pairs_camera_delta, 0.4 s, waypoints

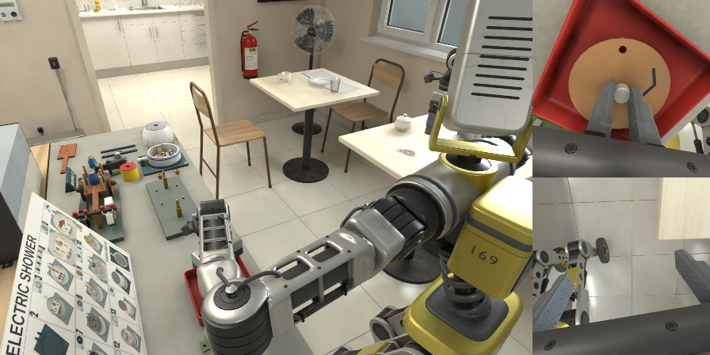R 561 -167 1095, 1 84 54, 79 -34 51, 110. L -109 253 818, 0 84 54, 71 -38 59, 16. Base. Camera 697, -1 -84 -54

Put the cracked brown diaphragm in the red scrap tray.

R: position x=+0 y=+0 z=+0 | L: position x=+0 y=+16 z=+10 rotation rx=+0.0 ry=+0.0 rz=-0.1 grip=-16 | base forward=+0 left=+0 turn_left=+0.0
